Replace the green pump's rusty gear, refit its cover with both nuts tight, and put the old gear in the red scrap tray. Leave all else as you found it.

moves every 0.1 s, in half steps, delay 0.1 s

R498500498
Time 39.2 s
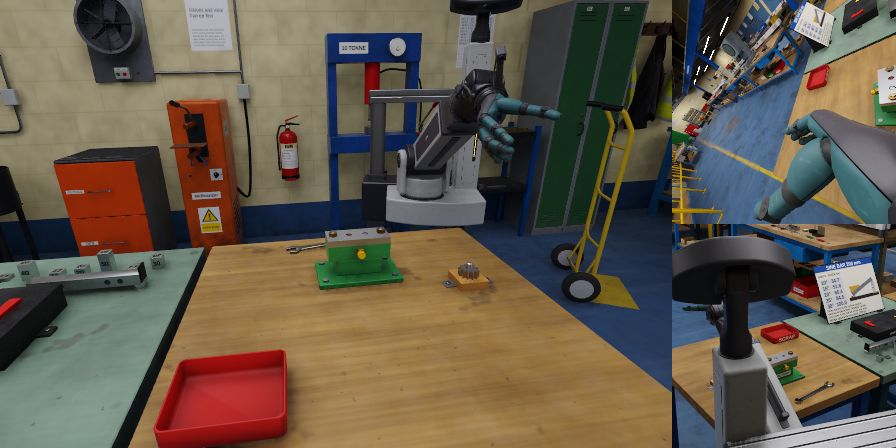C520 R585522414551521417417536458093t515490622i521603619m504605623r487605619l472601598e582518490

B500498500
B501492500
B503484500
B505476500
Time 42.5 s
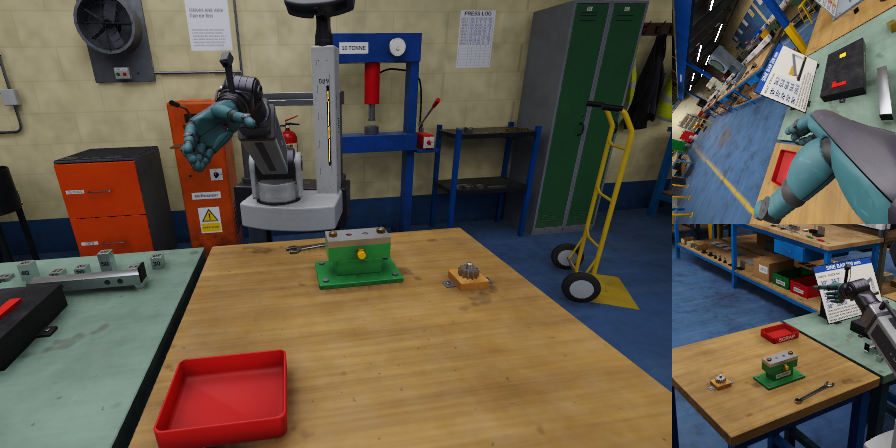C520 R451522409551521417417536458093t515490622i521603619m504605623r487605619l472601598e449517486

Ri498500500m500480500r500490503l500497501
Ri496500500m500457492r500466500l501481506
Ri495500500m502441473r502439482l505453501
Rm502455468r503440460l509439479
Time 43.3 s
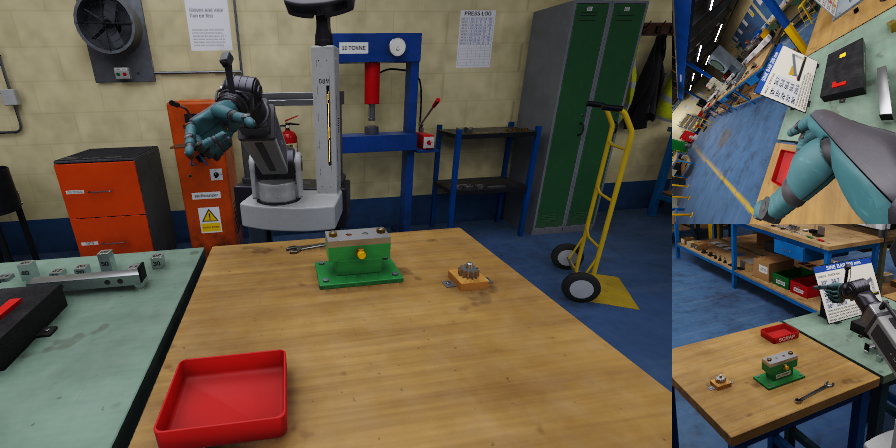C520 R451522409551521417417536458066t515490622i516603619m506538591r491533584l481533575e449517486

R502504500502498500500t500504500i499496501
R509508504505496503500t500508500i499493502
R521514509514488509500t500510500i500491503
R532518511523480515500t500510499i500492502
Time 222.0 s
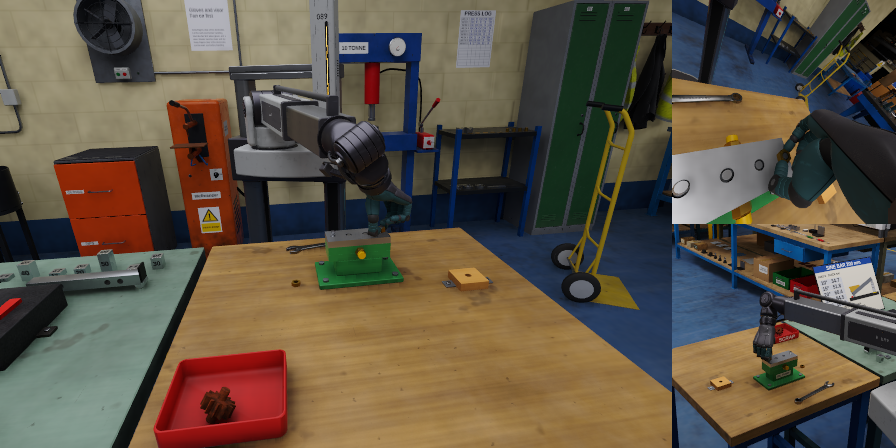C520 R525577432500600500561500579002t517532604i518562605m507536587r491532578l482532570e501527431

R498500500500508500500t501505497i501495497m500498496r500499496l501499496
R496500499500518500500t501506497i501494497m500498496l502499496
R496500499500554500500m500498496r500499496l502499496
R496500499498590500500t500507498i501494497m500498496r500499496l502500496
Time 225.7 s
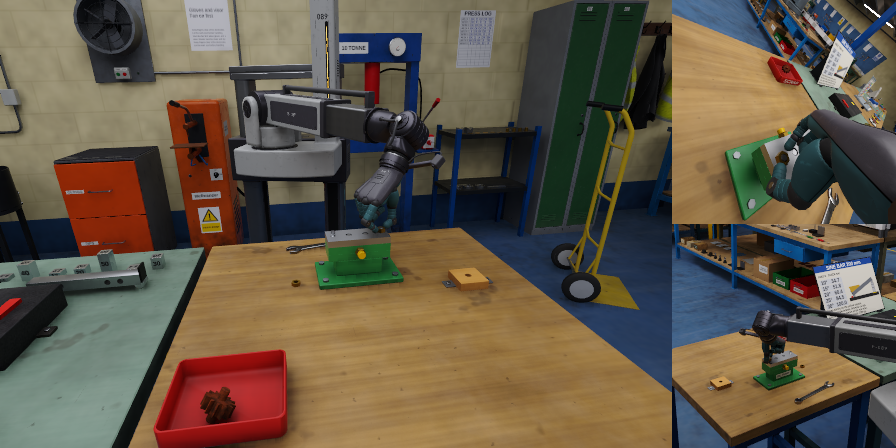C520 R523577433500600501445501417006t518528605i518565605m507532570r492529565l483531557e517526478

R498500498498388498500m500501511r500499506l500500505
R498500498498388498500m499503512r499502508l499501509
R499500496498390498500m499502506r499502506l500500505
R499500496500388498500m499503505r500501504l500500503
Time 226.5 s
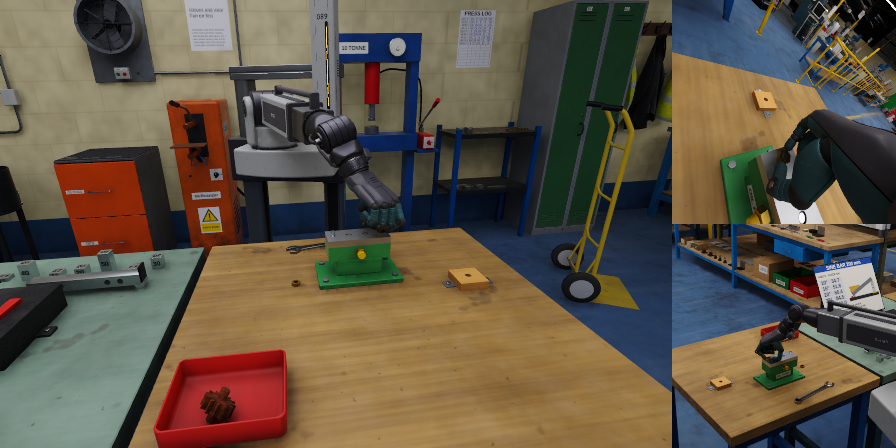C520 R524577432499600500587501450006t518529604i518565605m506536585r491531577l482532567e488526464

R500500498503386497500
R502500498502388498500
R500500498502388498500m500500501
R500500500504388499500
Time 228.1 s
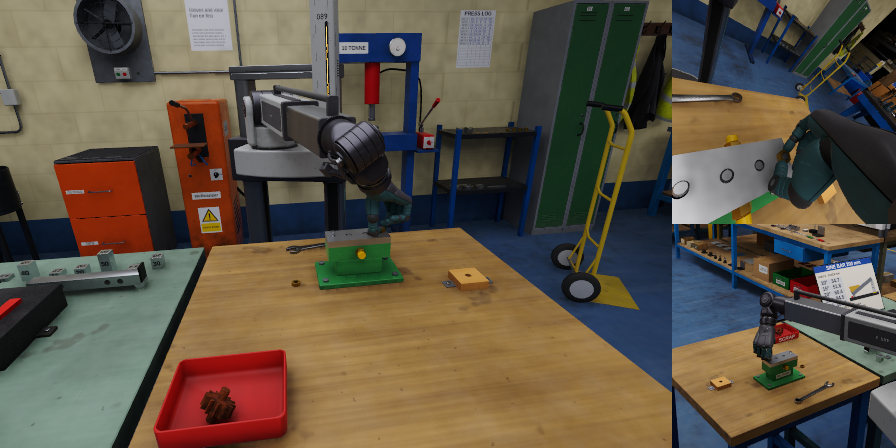C520 R525578433500600500562500579002t518532604i519561604m506536587r491531578l482532570e501527432

R498500500500508500500t501506497i501494497l502499496
R498500500500518498500m500498496r500499496l502499496
R496500499500552500500t500506497i501494497m500498496r500499496l502500496
R496500499500590500500m500498496r500499496l501499496
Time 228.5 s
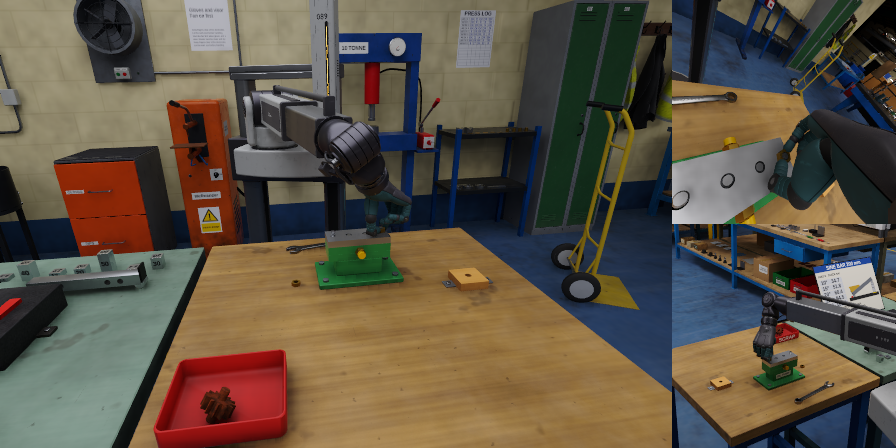C520 R525578432500600500576500565000t518533604i519561604m506534582r492530574l484531564e497527435

R496500499500606500500m500499496r500499496l501499496
R496500499498612500500m500499496r500499496l500499496
R496500499498612500500m500499496r500499496
R496500499498612500500t500505497m500499496r500499496
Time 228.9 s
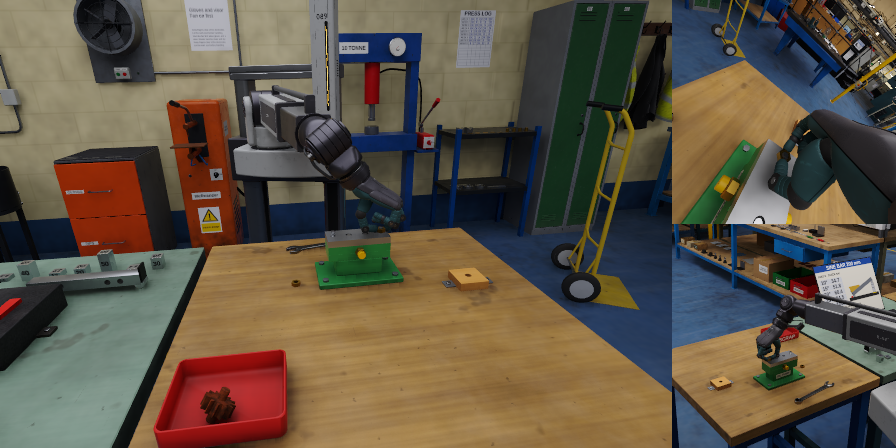C520 R524578432499600501600501491000t518534604i519561604m507532577r492529569l484530559e488526454

R496500499498612500500m500499496r500499496l500501499
R496500501496612499500
R496500501496608501500m500500497r500500497l500501499
R498500500498606502500
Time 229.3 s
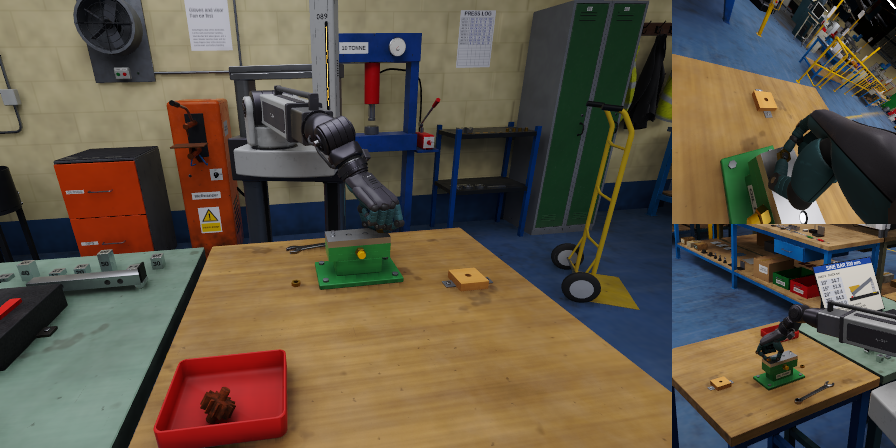C520 R523578432500600501561501421000t518534604i519561604m507531573r492528566l483531558e492526474

R498500500498608500500
R498500500498610502500i501493497m500501498r500501497
R498500500498612502500
R498498500498612502500
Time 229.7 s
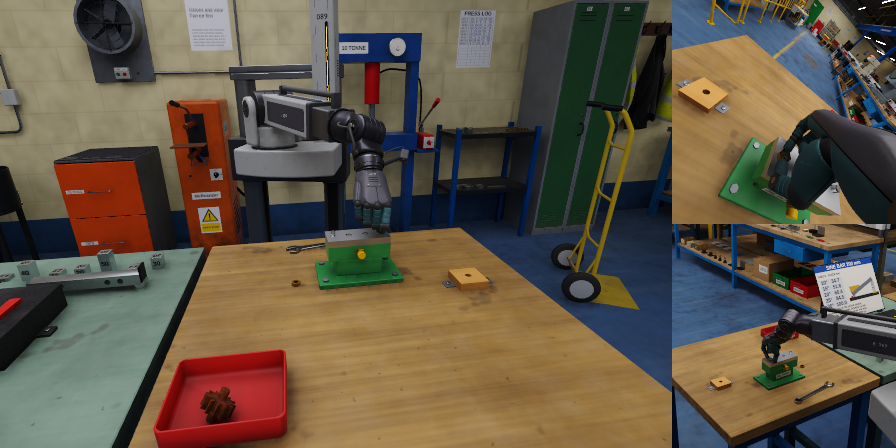C520 R523578433501600502485502401000t518534604i518561604m507532570r492529565l483531557e508526481

R496498499497612503500
R498500498499612504500
R498500498500614502500
R498500498500612502500
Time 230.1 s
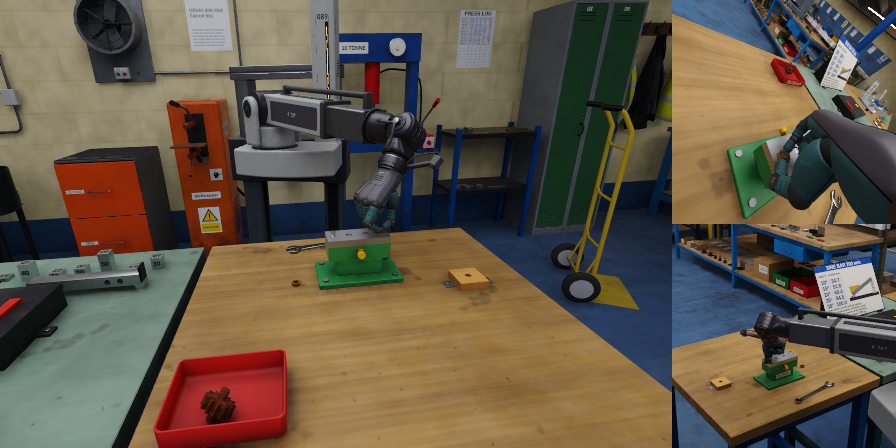C520 R524578434501600500417501444000t518533604i518561604m507532570r492529564l483531557e527527472

R498500498502612502500
R498500498502606502500
R498498498502570502500
R497498497502528500500
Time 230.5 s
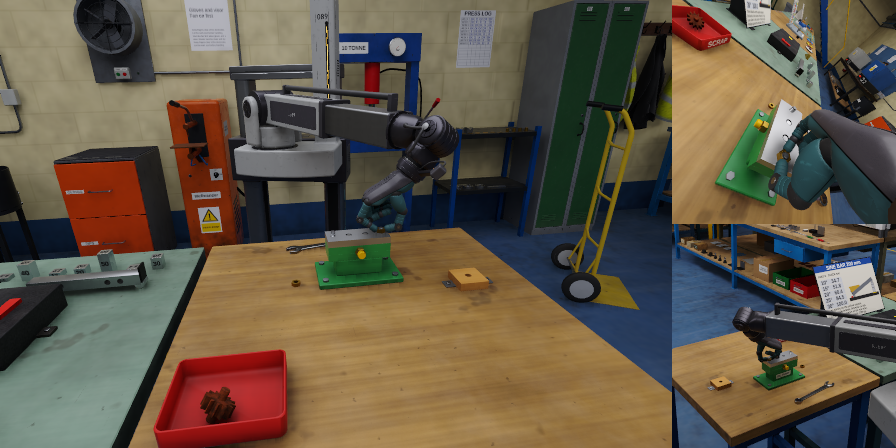C520 R524578434500600499401500511000t518534604i518561604m507532570r492529564l483531557e536527455

hold
hold
Rt500503498i501496498r500500499
R495496497500498500500t500501500i500499500r500500499
R495494497500492500500t500499500i500501500r499500500
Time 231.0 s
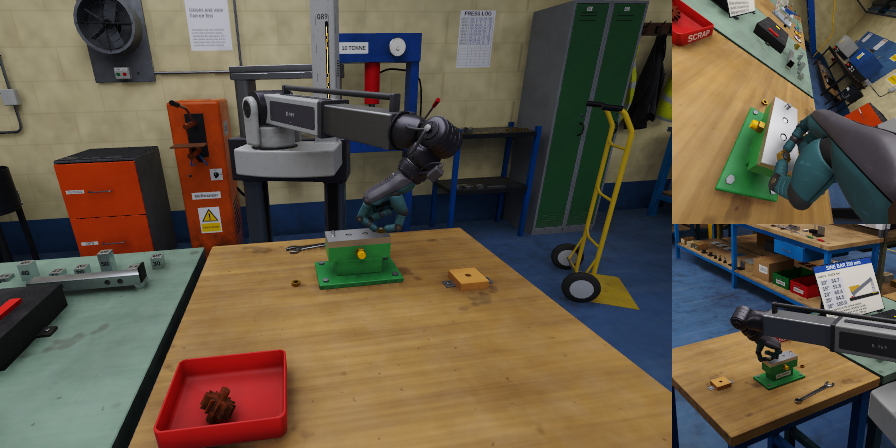C520 R524578434500600500401500512000t518533605i519561605m507532570r492529564l483531557e536527454

R496494499500480500500r499500500
R494496499500446500500t500499499i500501500r500500499
R495498497500410500500t500499499i500502500r500500499
R495500497500392500500t500497500i500503500
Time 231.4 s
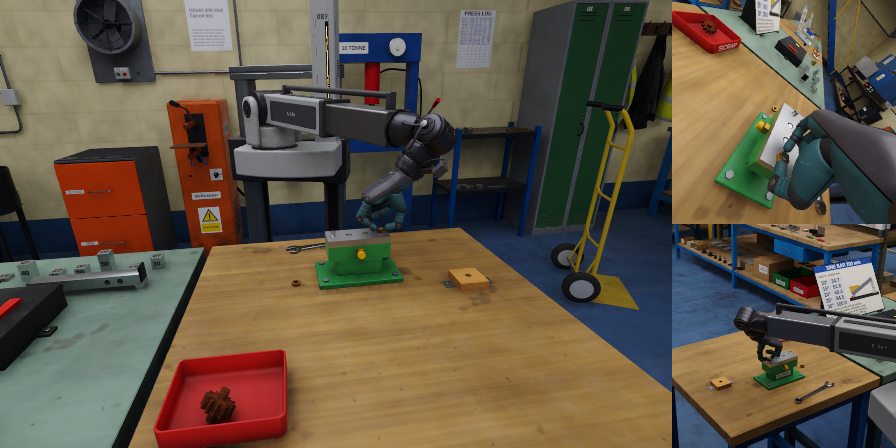C520 R524577433500600500403500474002t519531605i518563605m507532570r492529565l483531557e533526464

R494500499500388500500
R494500499500390500500t499498499i499501500
R497500497498388498500
R499500496498388498500t500501499i500501500m500501506r500500503l500500502
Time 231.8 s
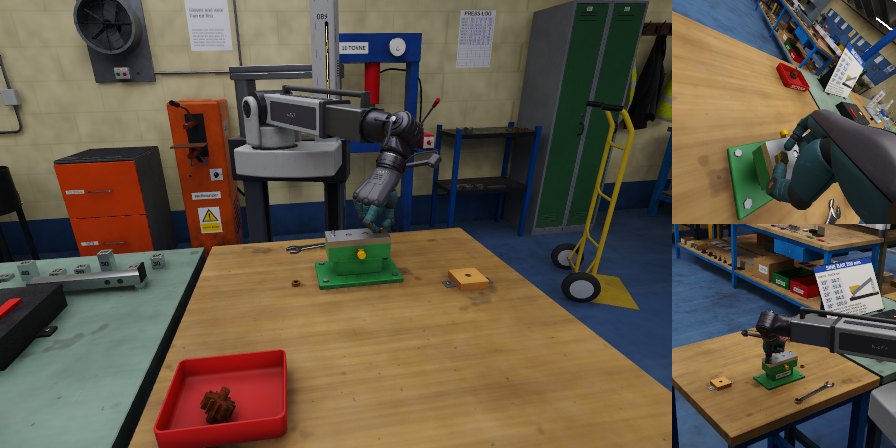C520 R523577433500600501453501412005t518528604i518565605m507532570r492529565l483531557e517526479

R498498498498388498500t500501500m500501511l500500509
R498500498500386498500m500502511r499502509l500500506
R499500496500388498500m500502506l500500506
R499500496499388496500m500503505r500501505l500501507
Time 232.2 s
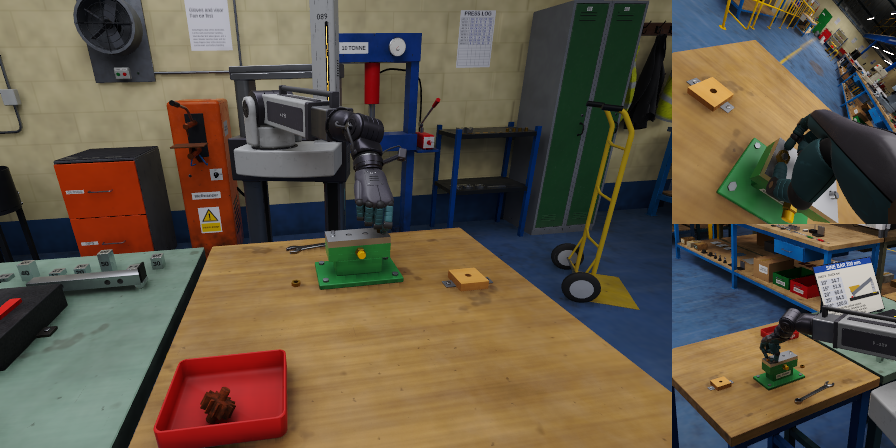C520 R523577433499600501533502406006t518529604i518566605m507534581r491530573l482531564e499526479

R499498496499388496500m500501503r500501503
R499498496501390496500m500501503r500501503l500502505
R501498496501388496500m500501503l500501502
R501498496501388496500l500501502
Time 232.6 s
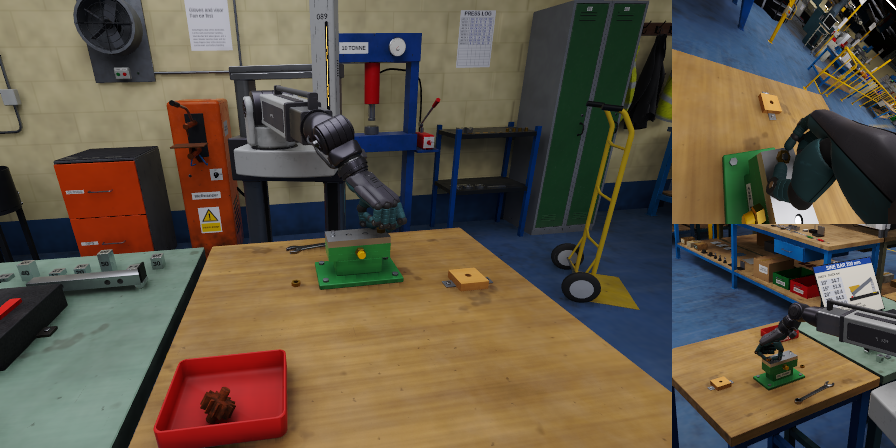C520 R524577432499600500592501460007t518529604i518566605m507536585r491531578l482532569e488526463

R501500496502390498500
R502500498502388498500
R500500500502386498500
R500500500504388499500
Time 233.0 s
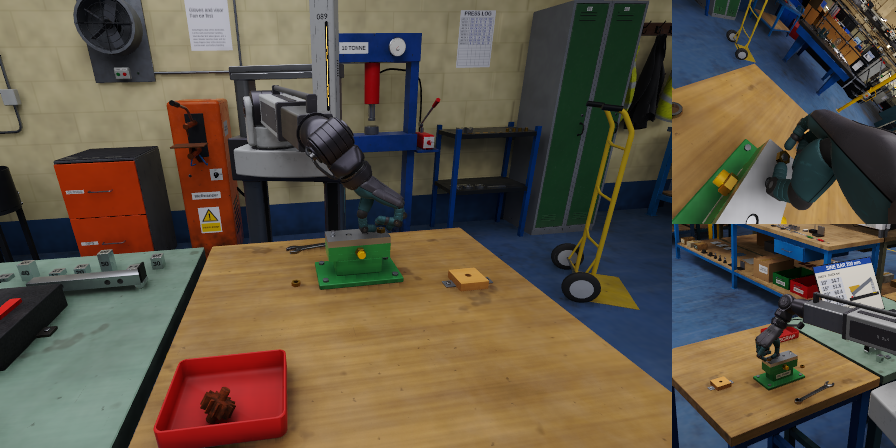C520 R524577432500600499592501540007t518529604i518566605m507536586r491531578l482532570e492526442

R500500500504396499500
R500500500504436499500
R498498500502476500500
hold
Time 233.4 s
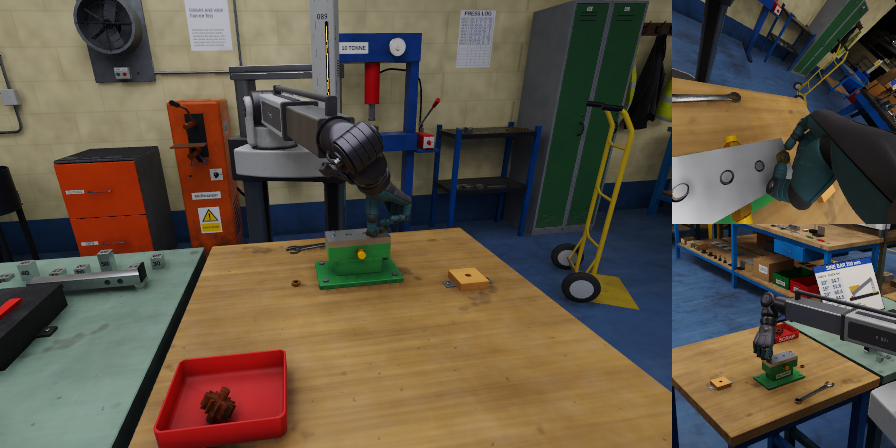C520 R525578433500600500561500579007t518529604i518566605m507536586r491531578l482532570e501527432

hold
R498500498t500502500i500499500
R498502498t499505500i500496500
R498502500
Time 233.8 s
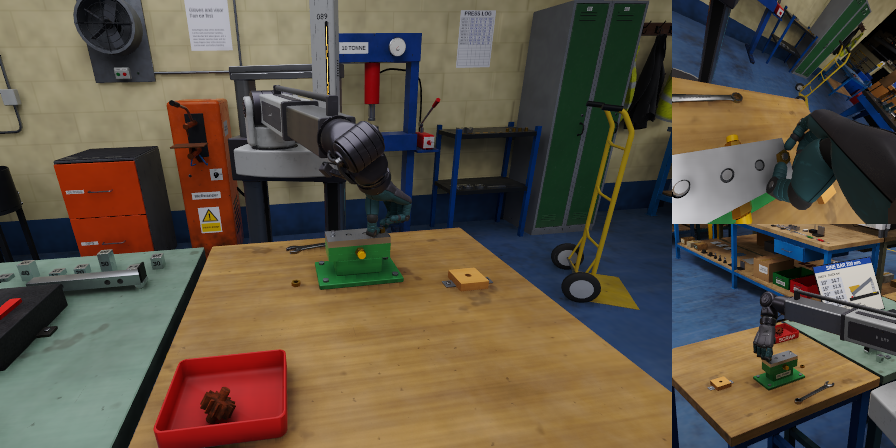C520 R525578432500600500561500579004t518531604i518565605m507536586r491531578l482532570e501527432

Ri501495499
R498500500500502500500t500498500i500495499
R498500500500504500500t501499499i500499499
R498500500500508500500t501502498i501497498m500499498r500499498l501500499
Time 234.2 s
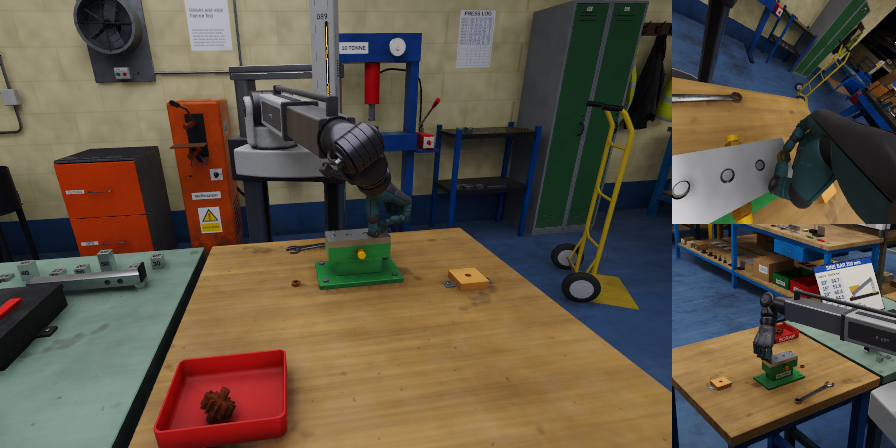C520 R525578433500600500562500578003t517531604i518561605m507536586r491531578l482532570e501527432

R497500497500518500500t501506497i501496497m500498496r500499496l501499496
R497500497500554500500i501495497m500498496l502499496
R497500497500590500500t500506497i501494497m500498496r500499496l502499496
R496500499500606500500t500506498m500498496r500499496l502500496
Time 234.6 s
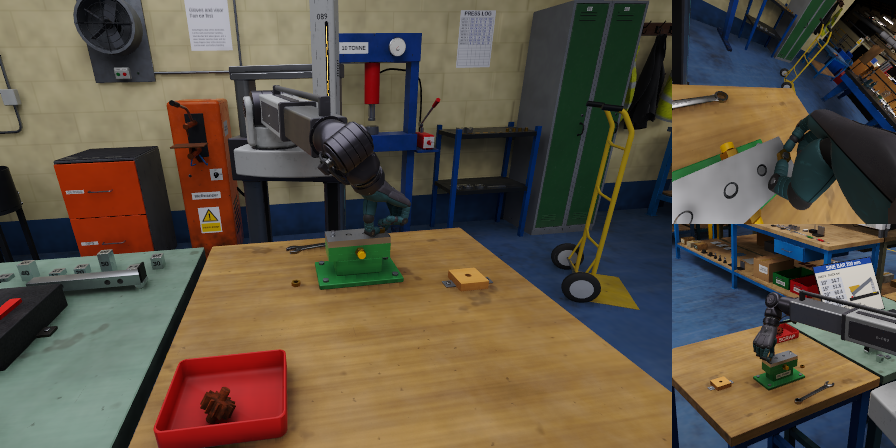C520 R524578432499600500587500549000t518533603i519561604m507534582r492530575l483531566e493527439

R496500499498610500500m500499496r500499496l501499496
R496500499498612500500m500499496r500499496l501499496
R496500499498610500500m500499496r500499496l500499496
R496500499498610500500m500499496r500499496
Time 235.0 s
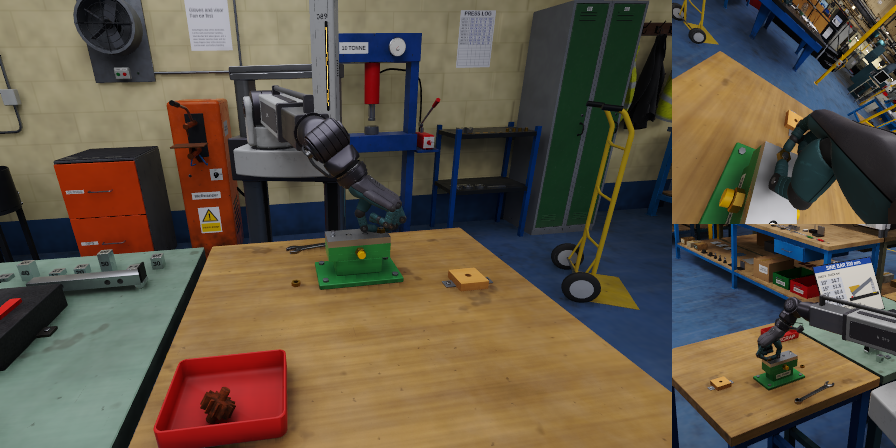C520 R524578432499600501595501469000t518534604i519561604m507533577r492529570l484530560e487527460

R496500501498610500500m500499496r500499496
R496500499496608501500m500499496r500500496l500501499
R496500499496606501500
R498500502498606502500m500500497r500500497l500501499
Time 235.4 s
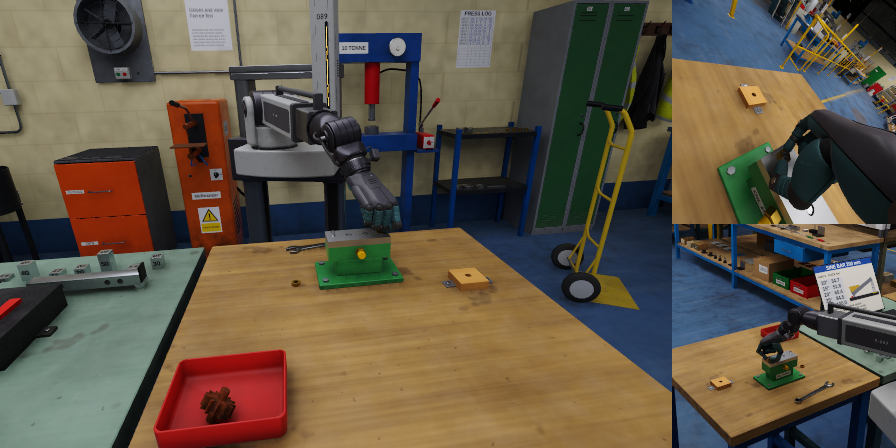C520 R523578432500600501544501410000t518534604i519561604m507531572r492529566l483530558e495526477

R498500500498610502500
R498500500498610502500m500501498r500500497
R498500500497612503500
R498500500499610504500
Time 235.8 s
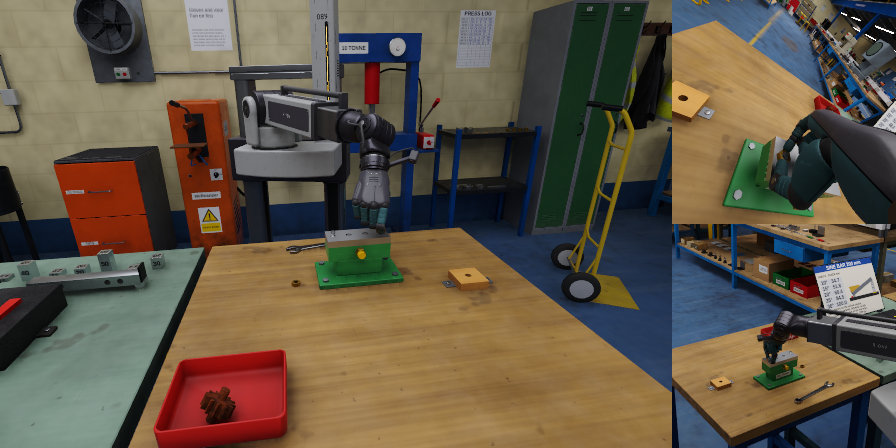C520 R523578433501600501465501406000t518534604i519561604m507532570r492529565l483531557e513527480

R498500498500612502500
R498500498500612502500
R498500498502612502500
R498500498502612502500
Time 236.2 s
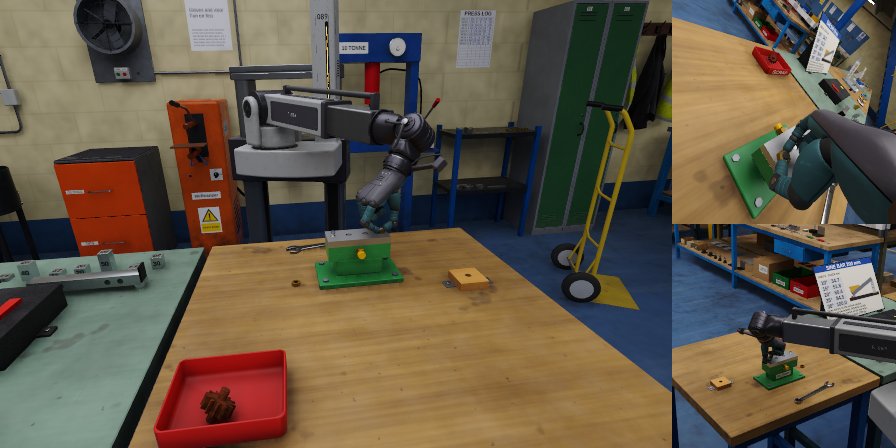C520 R524578434502600499407501462000t518533604i519561604m507532569r492529564l483531557e531527467

R498500498502606502500
R498498498503570503500
R497498497503530503500
hold
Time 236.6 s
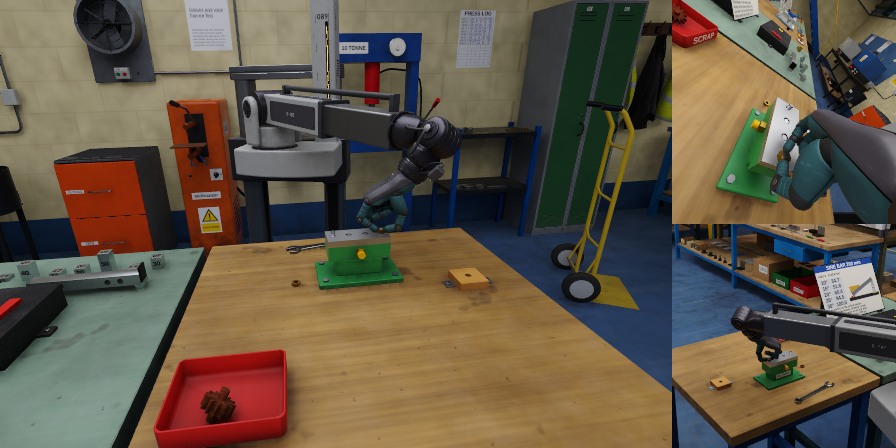C520 R524578434500600500401500513000t516533605i519561604m507532570r492529564l483531557e536527454

hold
R494498499t502505497i501495498
R494496499502498500500t501502499i500498500r500500499
R494494499500492500500t500500499i500501500r500500501
R496492499500480500500t500499500r499500500
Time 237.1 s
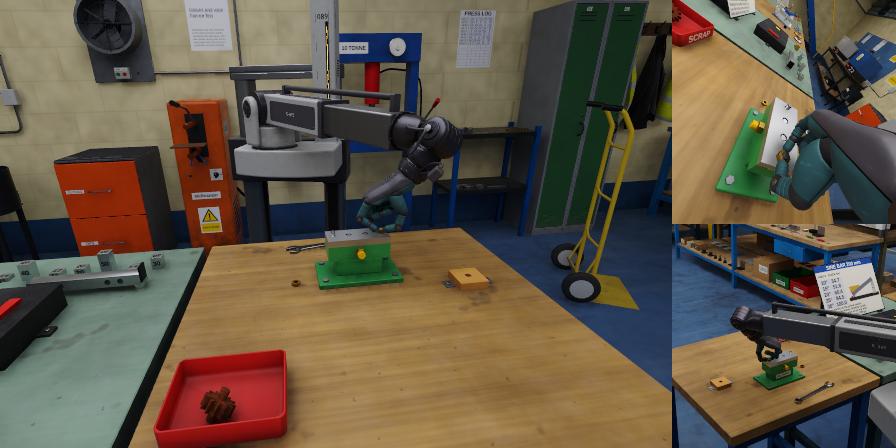C520 R524578434500600500401500511000t516533605i519561605m507532570r492529565l483531557e536527455

R496494499502452498500r500500499
R495498497502424498500t500499500i500502500r500500499
R495500497500408500500t500497500i500503500
R496500499498404500500t499497500
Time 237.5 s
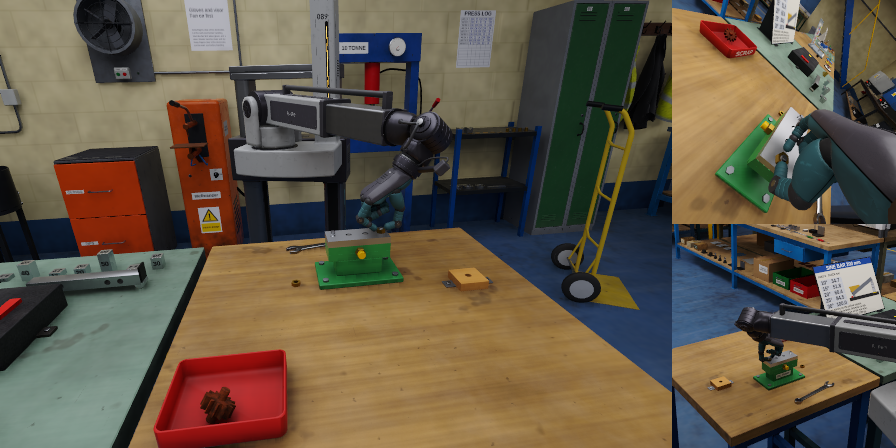C520 R523577433501600501407501463003t517530605i519563604m507532570r492528565l483531557e531526466

R496500499500404500500t499498499
R497500497500404500500t499499499
R497500497498404500500t500501499i499501500m500501508r500501506l500500506
R498500498498406498500t501501500i499501501m500501511l500500505
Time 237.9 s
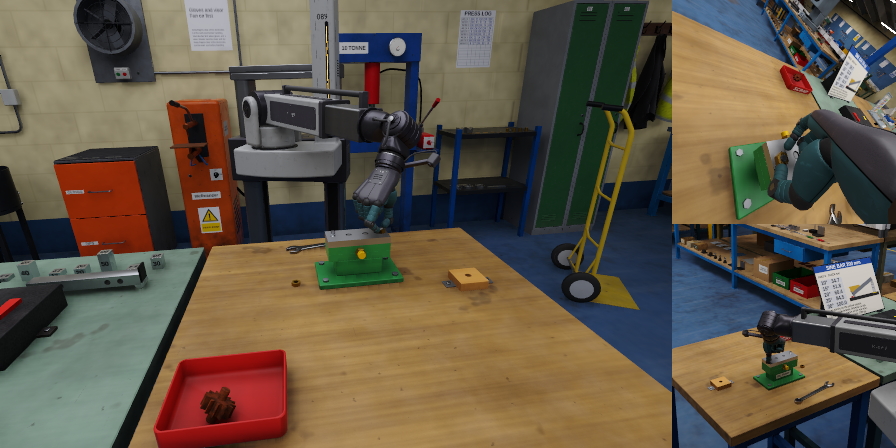C520 R523577433500600501454501411005t516529604i519565604m507533571r492529566l483531558e517526479

R498500498500404498500t501501500m499503512l500501509
R498500498500408500500m499503509r499501503l500501505
R497500495498420500500m500501503r499501503
R497502495498438498500m500501503r499501503l500501502
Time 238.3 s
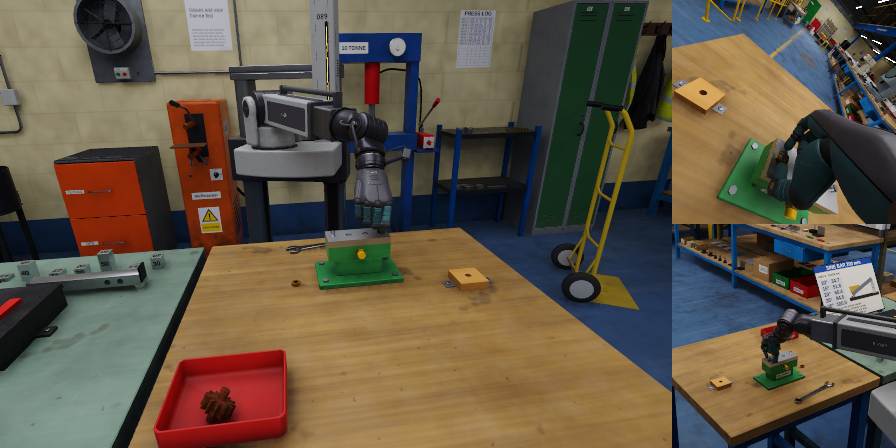C520 R523577433499600500517501401006t517529604i518566605m506535584r492530573l482531565e502526480

R498506498498458498500m500501503r500501503l500501502
R498510500500476498500r500501503l500501502
Rr500501503l500501502
R498506500502496500500l500500504
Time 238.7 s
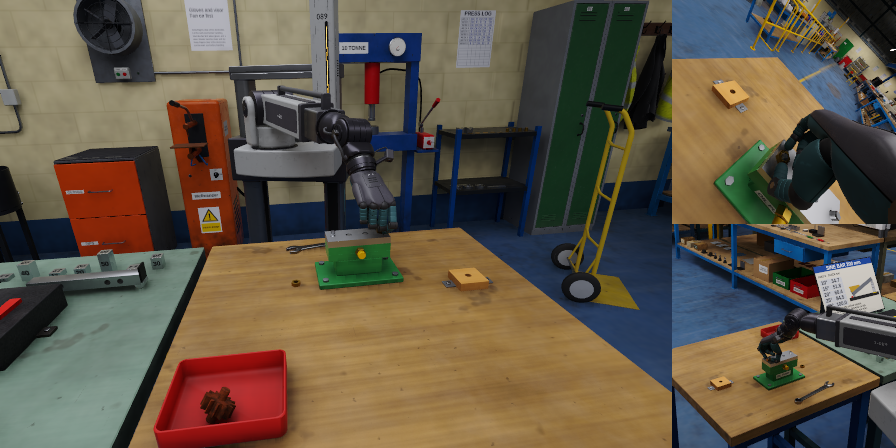C520 R523578432500600500537500407006t517530604i518565604m506536586r491531577l482533567e497527479

Rr500500501
Rl500500501
Rl500500501
Ri499500501
hold
R496502499
R496498499500498500500i499501502
R498496500500494500500
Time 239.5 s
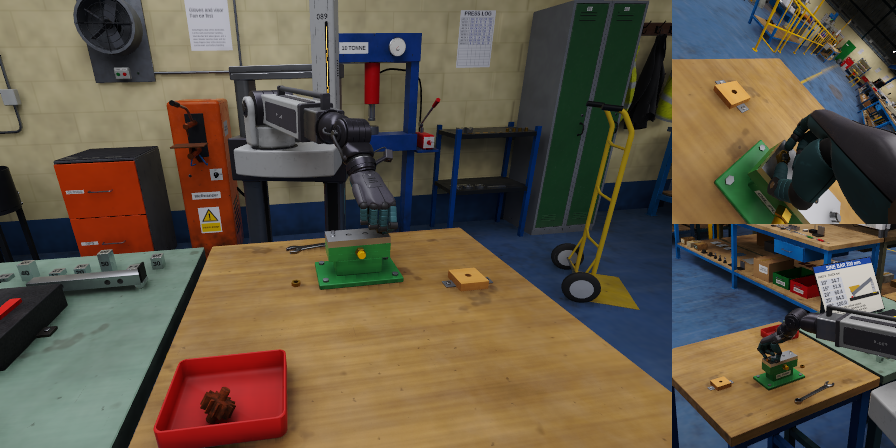C520 R523578432500600500538500408006t517530604i518565605m506536586r491532578l482532570e497526479

R498494500502492500500
R498496498502488500500
R497498497500486500500i500499499
R498502498500478500500
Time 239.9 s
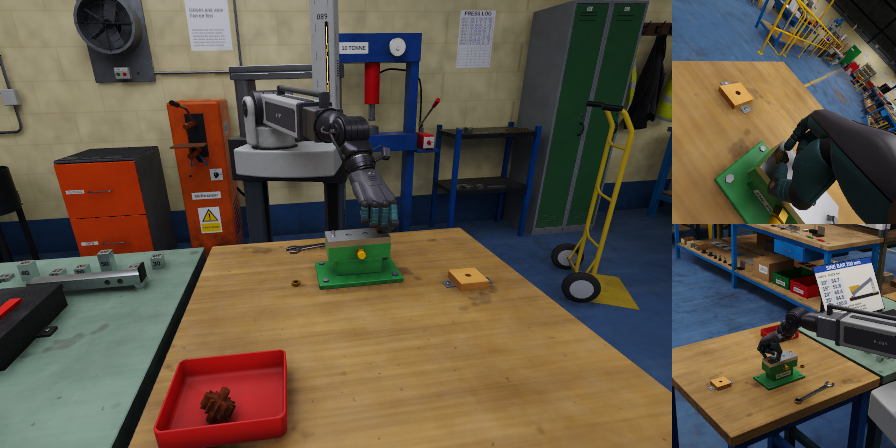C520 R523577432500600500545500411007t517530604i518566606m506536586r491532578l482532570e495526477

R498504498500472498500
R498506498500478498500
R498508500500488500500
R498506500500494500500
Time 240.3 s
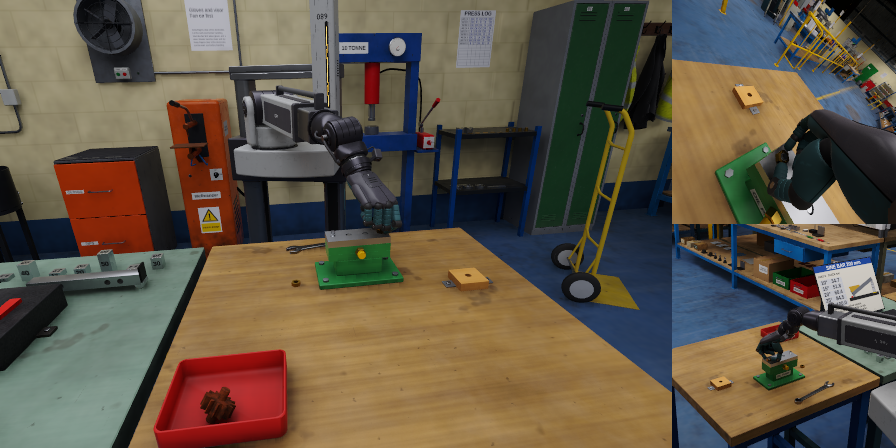C520 R524578432500600500559500419006t517530604i518565605m506536586r491532578l482532570e493527475

R498506500
hold
R498504500502500500500i500501501
hold
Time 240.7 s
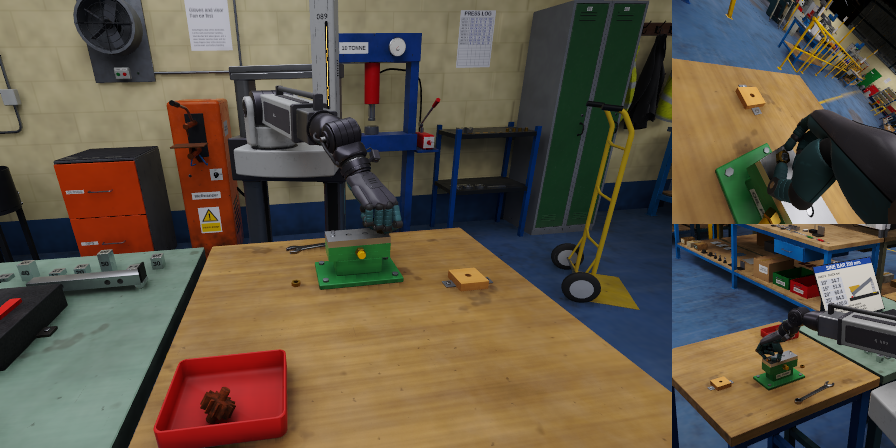C520 R524578432501600499560499420006t517530604i518565604m506536586r491532578l482532570e492527475

hold
Rt500504500i500498501
Rt500505499i500496500
hold
Rt501499500i501496500
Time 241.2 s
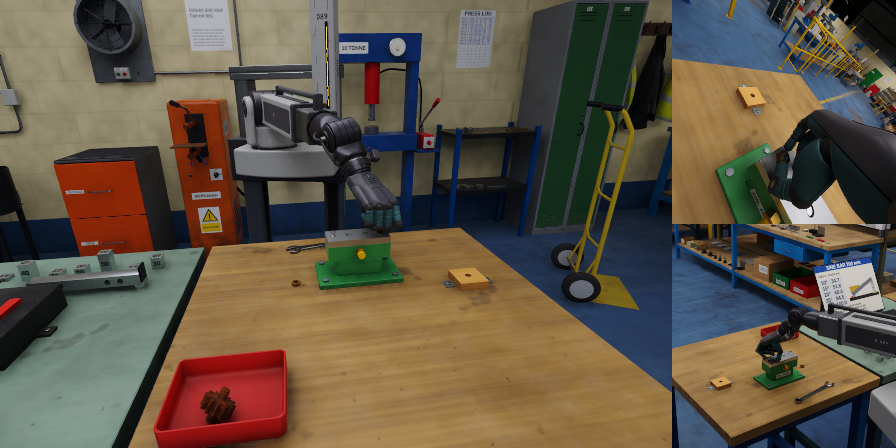C520 R524578432500600500560500420003t517532604i518562604m506536586r491532578l482532570e492527475

Rt501499500i500500501
Rt501508496i501493496m500499498r500499498l501500499
Rt502518491i503486491m500498496r500499496l501499496
Rt503523486i504481486m500498496l502499496
R498504498500504500500m500498496r500499496l502499496
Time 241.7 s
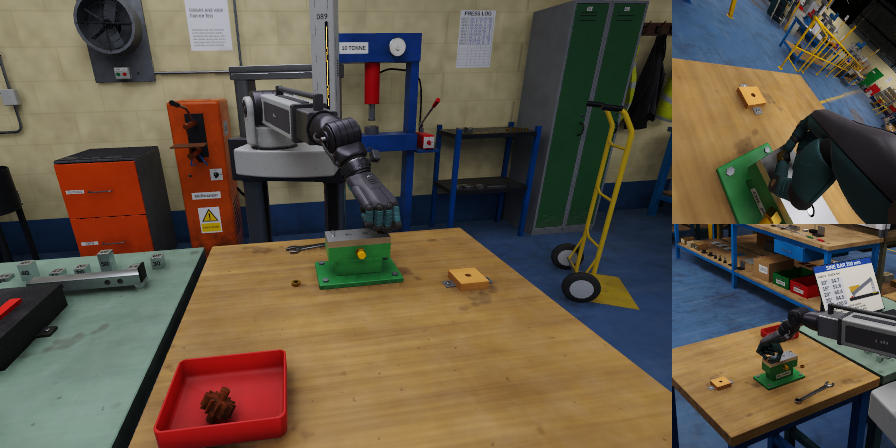C520 R523578432500600500560500420000t517533604i519560603m506535584r492531576l482532568e492527475

R498502500500508500500t504524485i505480486m500498496r500499496l502500496
R498504500500516500500i504481487m500499496r500499496l501499496
R498504500500526500500m500499496r500499496l501499496
R498506498500536500500m500499496r500499496l500499496
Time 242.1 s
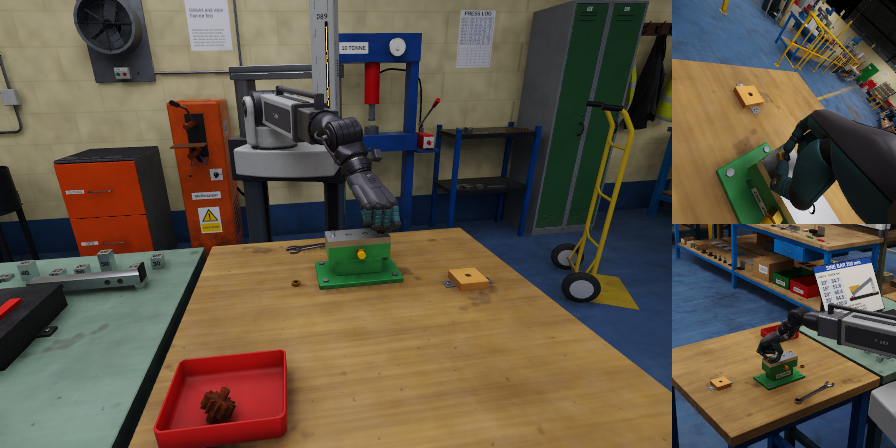C520 R523578432500600500553500415000t516534605i519559603m506533579r492530572l484530562e494526477

R497506497500546500500m500499496r500499496
R496506499500552500500t504523483m500499496r500499496
R498506500500552500500m500499496r500499496l500501499
R498506498498552502500
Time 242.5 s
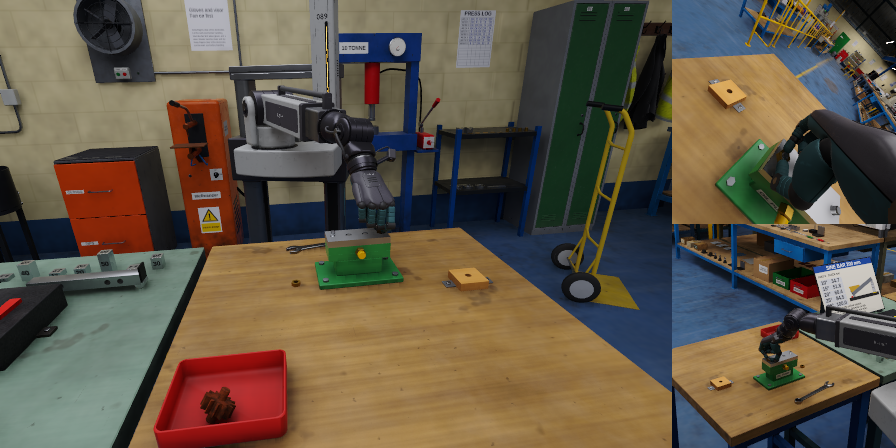C520 R523578433500600501523501403000t516534605i519559603m507532574r492528568l483530559e501526480

R497506497498552502500m500500497r500500497l501501499
R497506497500552500500
R497506497500552500500
R497506497500552500500m500501499r500501497
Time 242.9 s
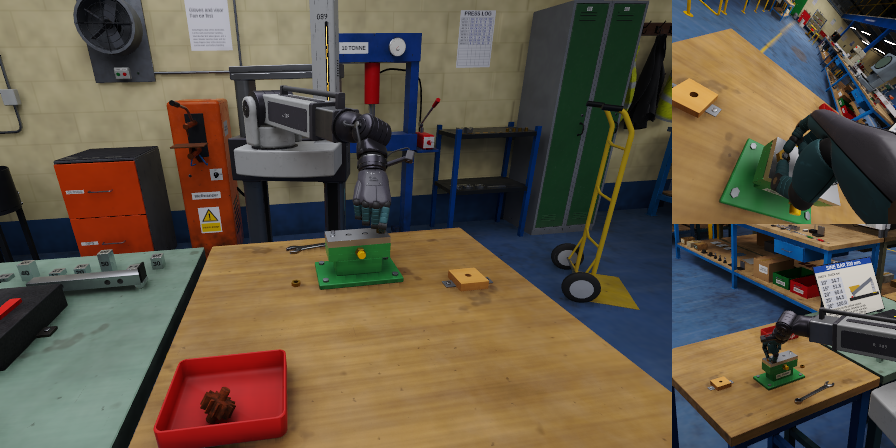C520 R523578433500600500485500401000t516534605i519559603m507532571r492528566l484531557e510527481

R498506498500554500500
R497504497500550502500
R497506497500542502500
R495506497500534500500
